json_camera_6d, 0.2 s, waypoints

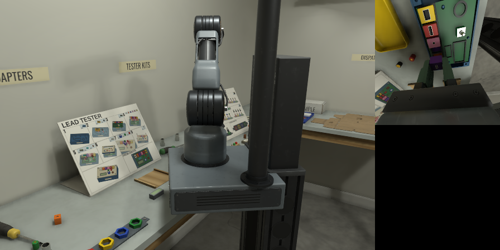R 84 114 1244, 0 96 28, 81 16 -57, 23. Base. Camera 540, -1 -96 -28
{"arm": {"position": [0.084, 0.114, 1.244], "rotation": [0.593, -0.225, 0.773, 0.805, 0.160, -0.571], "gripper": 0.023}, "base": [0.000, 0.000, 0.000]}

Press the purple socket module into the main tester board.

{"arm": {"position": [0.091, 0.112, 1.249], "rotation": [0.588, -0.225, 0.777, 0.809, 0.159, -0.566], "gripper": 0.000}, "base": [0.000, 0.000, 0.000]}
